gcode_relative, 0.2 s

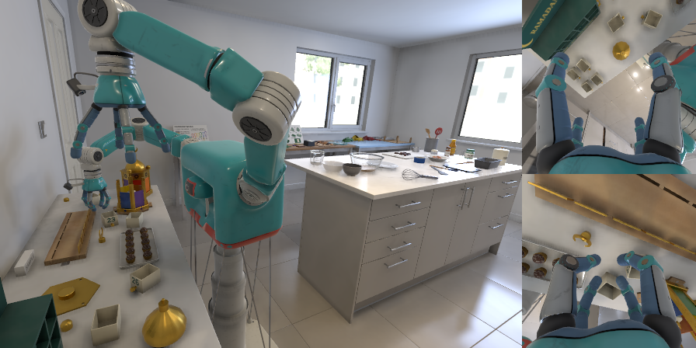R 428 -355 134, -1 -1 -100, -50 -86 1, 36, tips 0 -25 123, 24 0 123, 0 24 123, -25 0 123. L 378 317 483, 0 0 -100, 0 -100 0, 126, tips 0 73 123, 73 0 123, 0 -73 123, -73 0 123. Base. Camera 433 845 577, -54 -80 -27, -83 55 4

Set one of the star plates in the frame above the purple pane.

T1 G91 G1 X22.5 Y37.4 Z-13.9 A0.3 B-0.1 C-6.6 S35.9
